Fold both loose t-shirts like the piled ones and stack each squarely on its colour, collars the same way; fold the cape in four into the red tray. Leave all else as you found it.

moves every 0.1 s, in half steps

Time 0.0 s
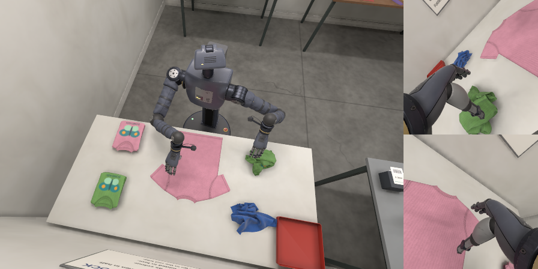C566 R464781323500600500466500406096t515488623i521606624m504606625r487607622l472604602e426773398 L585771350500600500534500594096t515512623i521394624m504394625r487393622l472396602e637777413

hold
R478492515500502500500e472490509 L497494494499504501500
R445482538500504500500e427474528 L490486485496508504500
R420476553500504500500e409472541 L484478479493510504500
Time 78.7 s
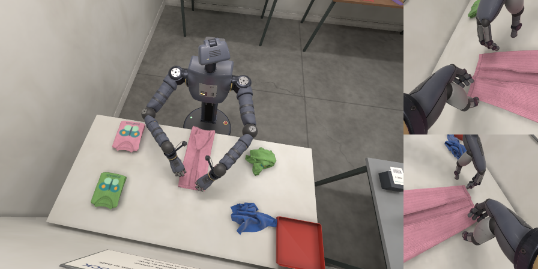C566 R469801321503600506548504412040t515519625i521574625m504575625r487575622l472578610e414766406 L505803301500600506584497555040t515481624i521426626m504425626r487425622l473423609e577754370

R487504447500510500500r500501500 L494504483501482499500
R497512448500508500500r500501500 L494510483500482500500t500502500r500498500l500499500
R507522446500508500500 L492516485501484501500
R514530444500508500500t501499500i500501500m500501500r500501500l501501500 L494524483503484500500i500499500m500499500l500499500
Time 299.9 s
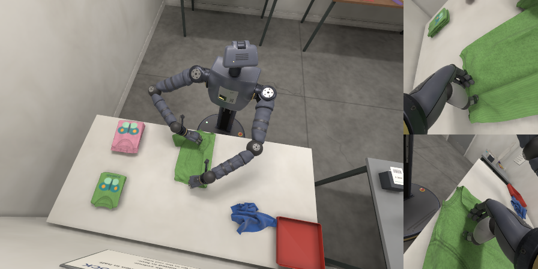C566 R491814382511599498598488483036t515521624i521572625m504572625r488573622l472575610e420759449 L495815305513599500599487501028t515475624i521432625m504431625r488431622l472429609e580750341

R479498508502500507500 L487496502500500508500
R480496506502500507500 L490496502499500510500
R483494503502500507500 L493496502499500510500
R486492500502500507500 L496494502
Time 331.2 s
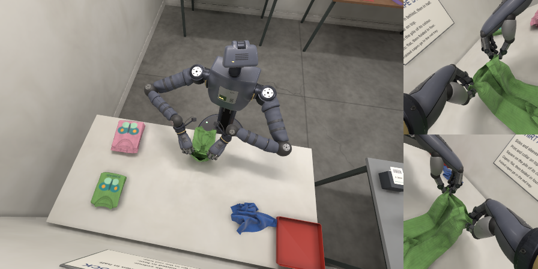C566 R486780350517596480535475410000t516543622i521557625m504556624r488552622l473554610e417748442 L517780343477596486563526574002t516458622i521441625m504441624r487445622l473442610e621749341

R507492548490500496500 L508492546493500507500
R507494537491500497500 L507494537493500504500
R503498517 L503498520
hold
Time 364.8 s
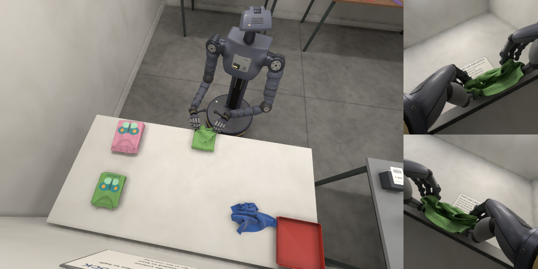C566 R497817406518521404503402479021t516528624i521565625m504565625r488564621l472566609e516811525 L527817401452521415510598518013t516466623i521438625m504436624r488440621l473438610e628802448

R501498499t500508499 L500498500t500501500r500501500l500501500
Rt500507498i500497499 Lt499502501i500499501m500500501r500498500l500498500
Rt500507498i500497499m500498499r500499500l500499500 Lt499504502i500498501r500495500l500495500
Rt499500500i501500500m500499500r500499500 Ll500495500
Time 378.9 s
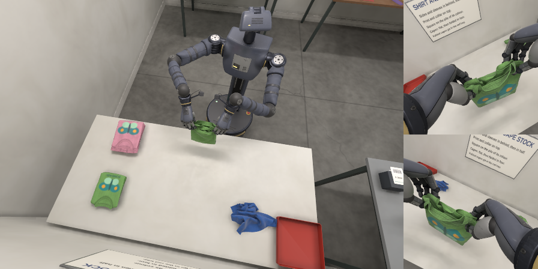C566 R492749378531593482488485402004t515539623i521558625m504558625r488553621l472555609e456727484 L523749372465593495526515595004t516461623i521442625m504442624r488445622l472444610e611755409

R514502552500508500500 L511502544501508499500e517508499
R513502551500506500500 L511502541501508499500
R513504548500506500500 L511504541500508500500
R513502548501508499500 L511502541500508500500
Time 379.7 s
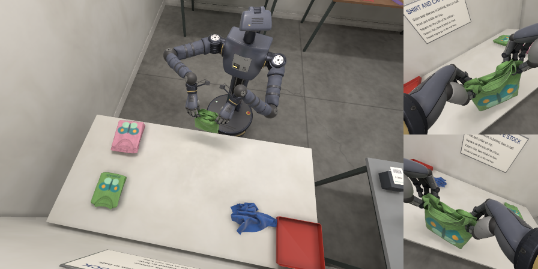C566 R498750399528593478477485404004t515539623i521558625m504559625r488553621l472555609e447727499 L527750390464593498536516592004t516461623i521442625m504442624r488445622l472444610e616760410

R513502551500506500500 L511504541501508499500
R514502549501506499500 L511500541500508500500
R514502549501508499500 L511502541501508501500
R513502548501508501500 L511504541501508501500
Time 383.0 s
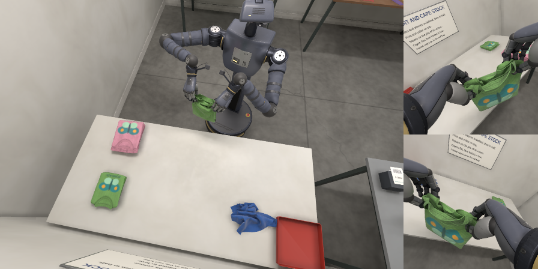C566 R491736417524594475462485409004t515539623i521558625m504559625r488553621l472555609e442712514 L519736403465593505551515585004t516461623i521442625m504442624r488445622l472444610e610748405

B522499447
R497500503 L496498502 B525499441
R497500503499502499500 B528498436
B531498429
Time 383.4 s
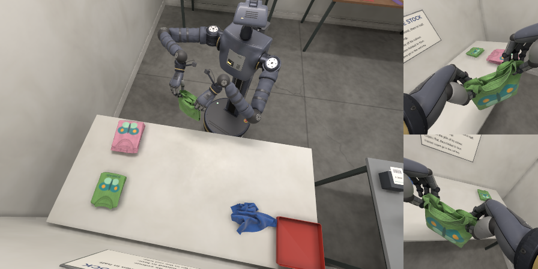C566 R467736426519593470445485418004t515539623i521558625m504559625r488553621l472555609e437712530 L492736407466593511566515574004t516461623i521442625m504442624r488445622l472444610e583747393

R497500500500500500500 B533498425
B535498422
B535497419
L500500503 B535497418
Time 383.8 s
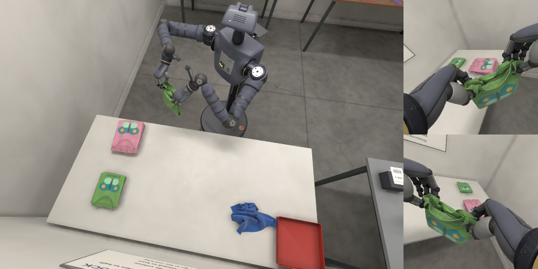C566 R439736443511594467427485433004t515540623i521558625m504559625r488553621l472555609e435712551 L459736418470593519581515556004t516461623i521442625m504442624r488445622l472444610e545747384

B535497420
B535497423
B533497426
B531498430
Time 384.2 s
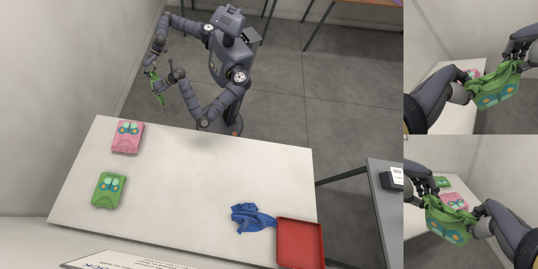C566 R417736466503594465414485452004t514540623i521558625m504559625r488553621l472555609e438712572 L430736438475594525592515536004t516461623i521442625m504442624r488445622l472444610e505748384

L503498500 B529498436
B526498441
R503498500 B522498448
B519499457
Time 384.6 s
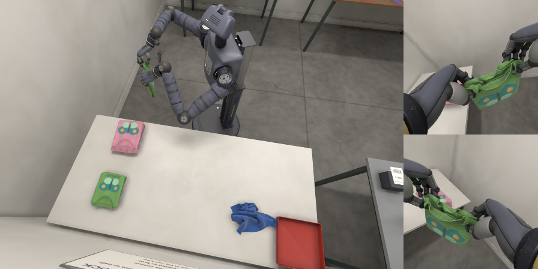C566 R404736486497593465407485467004t514540623i521558625m504559625r488553621l472555609e444712588 L413736456480594529597515519004t517461623i521442625m504442624r488445622l472444610e476748390

B515499467
R503498497 L503498497 B511499475
B507499484
R503498497 L504498496
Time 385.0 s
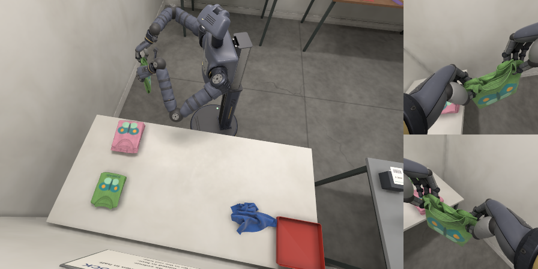C566 R400736493495593465405485473004t514540623i521558625m504559625r488553621l472555609e447712594 L407736463482594530598515513004t517461623i521442625m504442624r488445622l472444610e463748394

B505499499
B514499499
B524499500
B533500503
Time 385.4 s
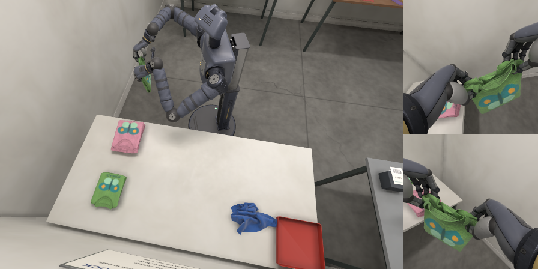C566 R395735493494593465405484474004t514540623i521558625m504559625r488553621l472555609e443712593 L401735462482593530598515512004t517461623i521442625m504442624r488445622l472444610e457748394

B542500505
B550500504
B556500503
B561500503
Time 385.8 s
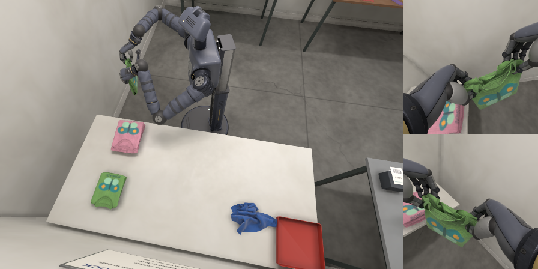C566 R372735488495593465405485474004t514540623i521558625m504559625r488553621l472555609e422712589 L378736458482593530598515513004t517461623i521442625m504442624r488445622l472444610e437748390

B565500502
B568500502
B570500502
B570501502
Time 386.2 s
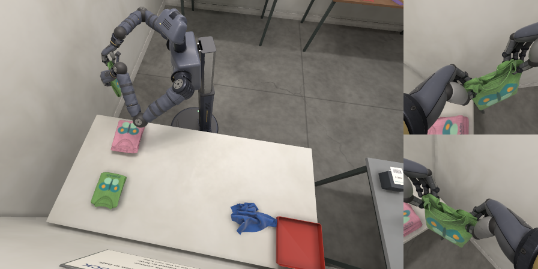C566 R343736483495593465405485474004t514540623i521558625m504559625r488553621l472555609e393712584 L349736452482594530598515512004t517461623i521442625m504442624r488445622l472444610e408748384

B568501502
B565501501
B561501500
B556501500
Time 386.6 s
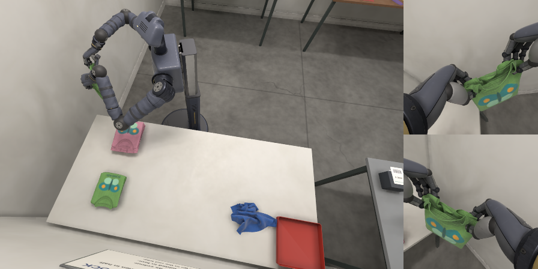C566 R315736477495594465405485473004t514540623i521558625m504559625r488553621l472555609e365712578 L322736446482594530598515513004t517461623i521442625m504442624r488445622l472444610e381748379

B549500499
B541500498
B533500499
B525500500
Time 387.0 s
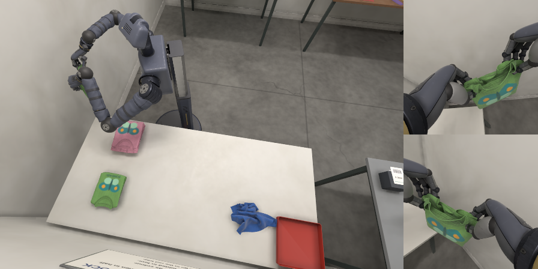C566 R298736474495594465405485473004t514540623i521558625m504559625r488553621l472555609e347712575 L305736444482594530598515513004t517461623i521442625m504442624r488445622l472444610e362748375

B515500500
hold
B502500504
B504500511
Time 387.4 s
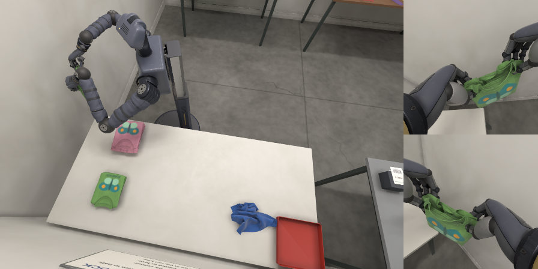C566 R296735473495593465405485472004t514540623i521558625m504559625r488553621l472555609e342712574 L303735442481594530598515514004t517461623i521442625m504442624r488445622l472444610e359748374

B508501521
B511501530
R494504495 B513501538
R500500494 L498500496 B516501545
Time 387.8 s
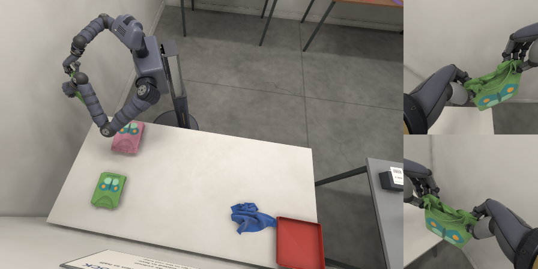C566 R291736458499593464408485463004t514540623i521558625m504559625r488553621l472555609e329712565 L301736428479594528596515523004t517461623i521442625m504442624r488445622l472444610e363748367

B519501552
R501498499 B521501558
B522502564
R498502496500498500500 L500502497 B524502570
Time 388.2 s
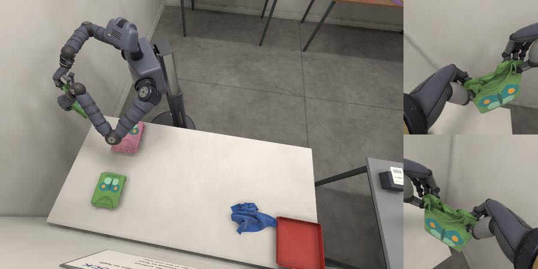C566 R286736430505593465417485447004t515539623i521558625m504559625r488553621l472555609e305712543 L301736402474594524590515541004t516461623i521442625m504442624r488445622l472444610e373748355

B526502573
L503498497 B528502575
B529502579
L501500499 B529503581
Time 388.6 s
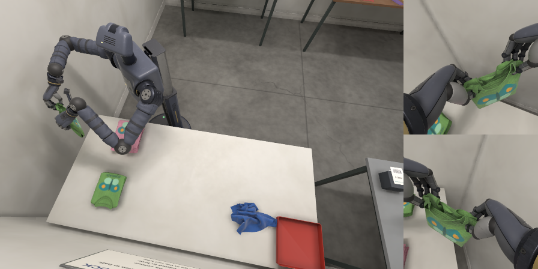C566 R288736393514593467432485429004t515539623i521558625m504559625r488553621l472555609e280712508 L309736370469594517578515560004t516461623i521442625m504442624r488445622l472444610e389748340

B529503583
B529503581
B529503579
B528503578
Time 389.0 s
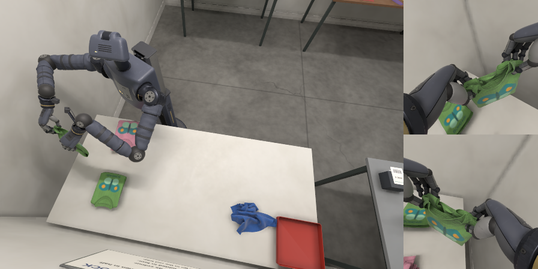C566 R299736355521593472452485414004t515539623i521558625m504559625r488553621l472555609e263712465 L325736338466594509561515578004t515461623i521442625m504442624r488445622l472444610e410748330

B528503576
B526502572
B525502568
Lt501490497 B523502564
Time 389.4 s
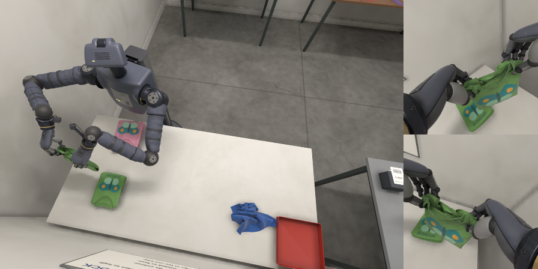C566 R316736326527593477471485405004t515539623i521558625m504559625r488553621l472555609e257712424 L345736314465594501543515589004t515461623i521442625m504442624r488445622l472444610e431748325

L500498503 B521502559
R500498503 B518502552
B516502546
Li500507498m500503499r500501500 B513501538
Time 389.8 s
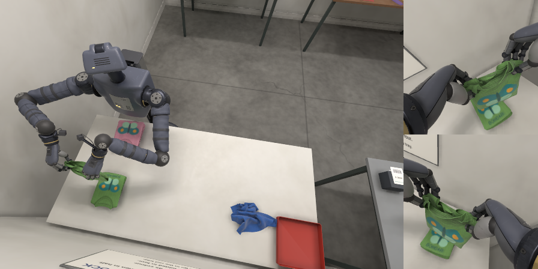C566 R331736308530593481486485402004t516539623i521558625m504559625r488553621l472555609e258712394 L362736301465593496528515595004t515460623i521441625m504441625r488445622l472444610e446748324

R499498501 B510501530
R497498503 L497498503t502490496 B507501523
Ll500501500 B505501516
R497500503500502500500 L497498503
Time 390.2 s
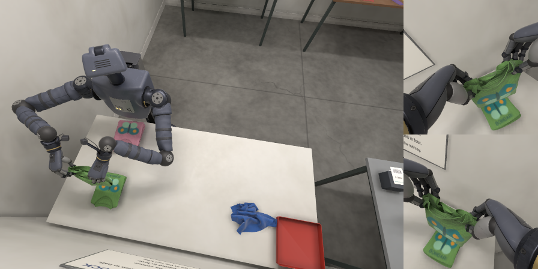C566 R337736302531593483491485402004t516539623i521558625m504559625r488553621l472555609e260712381 L368736297465593494523515596004t515460623i521441625m504441625r488446622l472444610e452748324

B505501503
B509501502
R501500499 B509501500
hold
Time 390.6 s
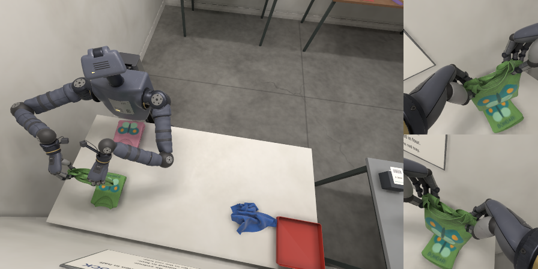C566 R337736298531594483491485402004t516539623i521558625m504559625r488553621l472555609e260712377 L368736293465594494523515596004t515460623i521441625m504442625r488446622l472444610e452748322

hold
L500496508
hold
hold
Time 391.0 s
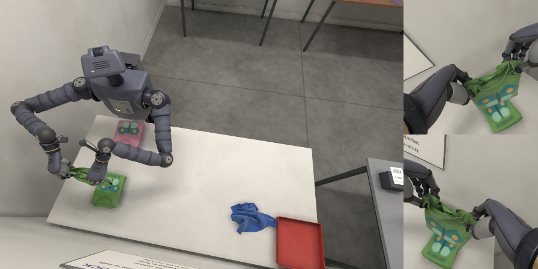C566 R336735300531593482491485402004t516539623i521558625m504559625r488553621l472555609e259712378 L367735294465593494523515596004t515460623i521441625m504442625r488446622l472444610e451748321

hold
hold
hold
hold
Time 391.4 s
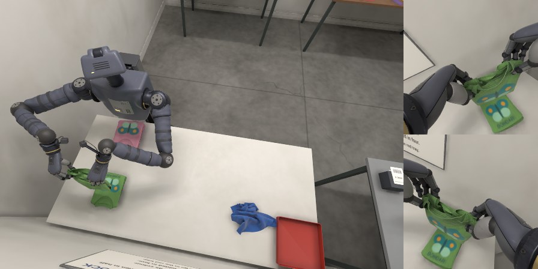C566 R337736299531593483491485402004t516539623i521558625m504559625r488553621l472555609e259712378 L368736294465594494523515596004t515460623i521441625m504442625r488446622l472444610e452748322

B500500500
hold
hold
hold
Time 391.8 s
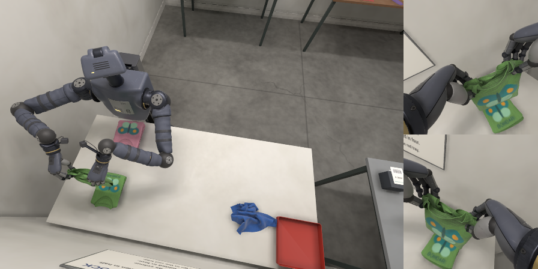C566 R337736299531594483491485402004t516539623i521558625m504559625r488553621l472555609e259712378 L368736294465594494523515596004t515460623i521441625m504442625r488446622l472444610e452748322

hold
hold
hold
hold
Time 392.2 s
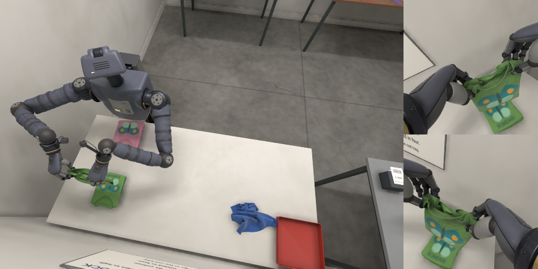C566 R337736299531593483491485402004t516539623i521558625m504559625r488553621l472555609e259712378 L368736294465594494523515596004t515460623i521441625m504442625r488446622l472444610e452748322

hold
hold
hold
hold
